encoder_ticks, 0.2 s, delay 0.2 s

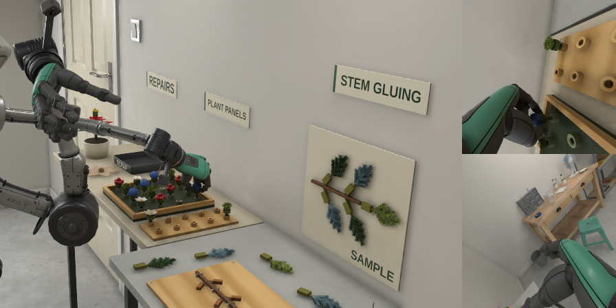R joints 71 6 5 135 -76 -113 67, 358 -451 1223, 73 -58 -35, -65 -75 -10, 96, tips 15 -12 123, 21 106 124, 4 106 125, -13 107 122, -28 104 102. L joints 90 23 -84 75 29 -76 32, 700 139 849, 17 56 -81, -96 26 -1, 6, tips 15 -33 124, 15 -63 125, 6 -45 63, -10 -43 56, -22 -42 51. Torso joints 178. Base. Camera 271 -1342 1414, 32 90 -28, 94 -33 3
2852,2120,2105,3589,1188,760,2811,96,15,-12,123,21,106,124,4,106,125,-13,107,122,-28,104,102,3070,2309,1087,2903,2381,1179,2409,6,15,-33,124,15,-63,125,6,-45,63,-10,-43,56,-22,-42,51,178,0,0,2048

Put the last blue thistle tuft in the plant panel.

2852,2120,2105,3588,1188,760,2812,96,15,-12,123,21,106,124,4,106,125,-13,107,122,-28,104,102,3055,2314,1082,2909,2357,1192,2433,0,17,-51,118,18,-45,119,6,-45,63,-10,-43,56,-22,-42,51,178,0,0,2048
